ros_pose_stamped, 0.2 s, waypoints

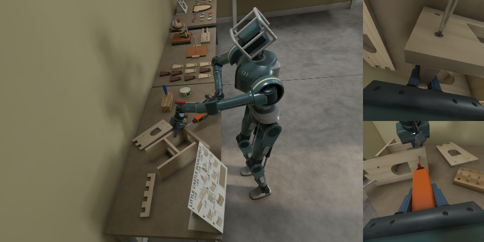R 394 -107 105, 80 42 -43, 47 -88 1, 42. L 624 14 106, 45 23 -86, -46 89 0, 18. Base. Camera 547 1269 1386, 0 -73 -68, -97 16 -17
right_pose: {position: {x: 0.3944, y: -0.1072, z: 0.1049}, orientation: {x: -0.821, y: -0.208, z: -0.517, w: 0.125}}
right_gripper: {position: 0.0419}
left_pose: {position: {x: 0.6244, y: 0.0138, z: 0.1056}, orientation: {x: -0.228, y: 0.937, z: 0.063, w: 0.256}}
left_gripper: {position: 0.0179}
base: {forward: 0.0000, left: 0.0000, turn_left: 0.000}

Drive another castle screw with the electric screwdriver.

right_pose: {position: {x: 0.4007, y: -0.1060, z: 0.1068}, orientation: {x: -0.825, y: -0.196, z: -0.515, w: 0.125}}
right_gripper: {position: 0.0322}
left_pose: {position: {x: 0.6169, y: 0.0074, z: 0.1054}, orientation: {x: -0.226, y: 0.939, z: 0.059, w: 0.253}}
left_gripper: {position: 0.0000}
base: {forward: -0.0002, left: -0.0002, turn_left: -0.001}
